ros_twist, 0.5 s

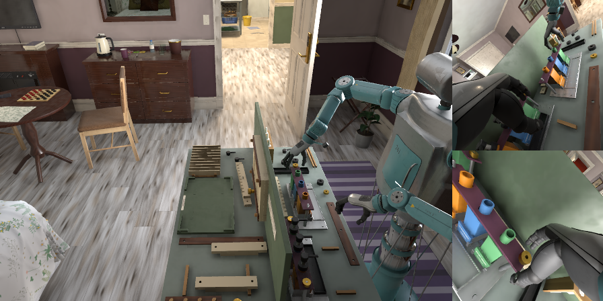R 469 -277 130, 0 -1 -100, 97 26 0, 70, tips 15 4 125, 21 89 125, 4 89 125. L 360 171 214, 16 -14 -98, -75 63 -21, 58, tips 15 -10 124, 22 -83 126, 4 -83 125. Base. Camera 808 1016 1050, 1 -84 -54, -100 0 -2

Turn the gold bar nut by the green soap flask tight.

right_twist: {linear: {x: 0.006, y: 0.005, z: 0.003}, angular: {x: 0.03, y: 0.00, z: 0.18}}
right_gripper: {position: 0.070}
right_thumb: {thumb_x: 0.000, thumb_y: 0.000, thumb_z: 0.000}
right_index: {index_x: 0.000, index_y: 0.000, index_z: 0.000}
right_middle: {middle_x: 0.000, middle_y: 0.000, middle_z: 0.000}
left_twist: {linear: {x: 0.000, y: 0.000, z: 0.000}, angular: {x: 0.00, y: 0.00, z: 0.00}}
left_gripper: {position: 0.059}
left_thumb: {thumb_x: 0.000, thumb_y: 0.000, thumb_z: 0.000}
left_index: {index_x: 0.000, index_y: 0.000, index_z: 0.000}
left_middle: {middle_x: 0.000, middle_y: 0.000, middle_z: 0.000}
cmd_vel: {linear: {x: 0.000, y: 0.000}, angular: {z: 0.000}}
